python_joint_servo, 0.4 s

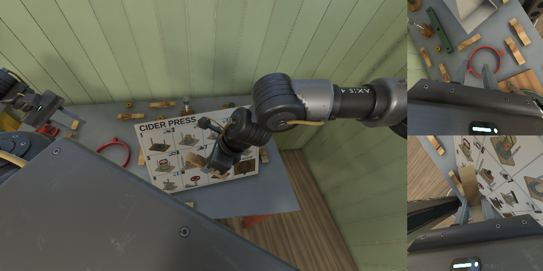R joints 93 -5 -98 111 -58 0 107, 318 128 204, -18 36 -92, 98 18 -11, 27. L joints 70 116 -85 109 -62 34 -12, 227 579 225, 24 -48 -85, -94 11 -33, 34. Torso joints 739. Base. Camera 113 34 684, 50 27 -82, 47 -88 0
right.servo_j([1.628, -0.094, -1.707, 1.944, -1.005, -0.004, 1.872])
right.gripper.move(0.027)
left.servo_j([1.219, 2.026, -1.477, 1.910, -1.079, 0.588, -0.215])
left.gripper.move(0.034)
torso.move(0.739)
base.move(0.000, 0.000, 0.000)

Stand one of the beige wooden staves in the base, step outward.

right.servo_j([1.649, -0.149, -1.520, 1.842, -0.949, 0.042, 2.094])
right.gripper.move(0.000)
left.servo_j([1.312, 1.926, -1.417, 2.081, -1.023, 0.742, -0.295])
torso.move(0.738)
